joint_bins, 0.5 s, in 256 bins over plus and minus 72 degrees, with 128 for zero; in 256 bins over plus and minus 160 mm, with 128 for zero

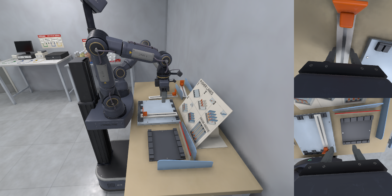R joints -21 4 -18 105 -20 73 9, 380 -260 1092, 0 0 -100, 0 -100 0, 60. L joints 20 48 25 102 -57 48 -132, 469 206 836, 0 0 -100, 9 -100 0, 43. Torso joints 537. Base. Camera 281 -960 1500, 1 86 -50, 100 -3 -4

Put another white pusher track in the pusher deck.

128 128 128 128 128 128 128 139 127 121 131 130 134 131 132 72 128 128 128 128
